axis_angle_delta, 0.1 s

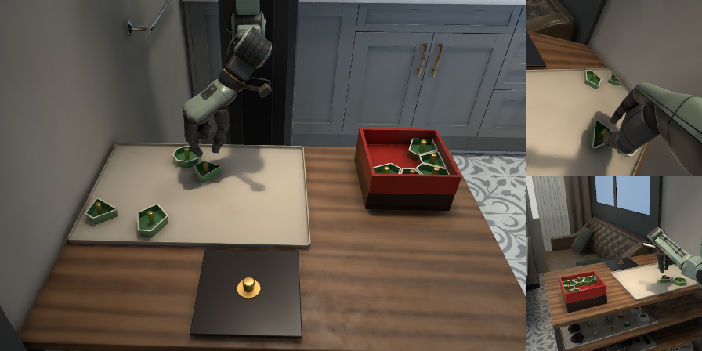R 481 -34 84, 4 -4 -100, 55 -83 6, 11, tips 20 35 149, 21 77 150, 8 52 89, -13 49 80. Camera 1348 238 707, -78 -12 -62, -15 99 0

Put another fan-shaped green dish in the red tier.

position: 0.1 -0.7 -1.2; rotation: -0.59 0.28 -0.76 1.3; gripper: 1.1; thumb: 0.0 0.0 0.0; index: 0.0 0.0 0.0; middle: 0.0 0.0 0.0; ring: 0.0 -0.1 -0.1
